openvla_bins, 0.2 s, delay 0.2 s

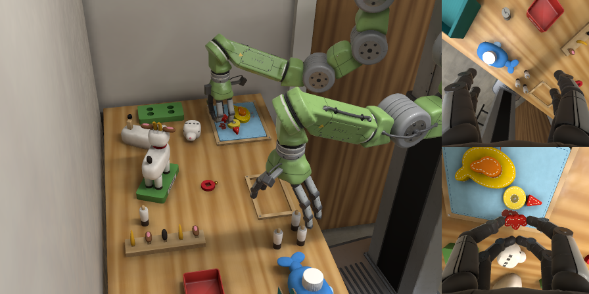R -3 -99 1837, 0 79 61, 40 56 -72, 33, tips 19 -24 146, 18 25 146, -18 7 141, -18 -7 141. L 144 127 1240, 0 79 62, -77 -39 50, 126, tips 18 74 147, 18 -74 147, -18 -74 147, -18 74 147. Base. Camera 1115, 0 -79 -62

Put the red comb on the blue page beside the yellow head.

128 131 133 129 134 132 38 128 128 128 128 128 128 128 128 128 128 128 128 128 128 128 128 128 128 255 128 128 128 128 128 128 128 128 128 128 128 128 128 128 128
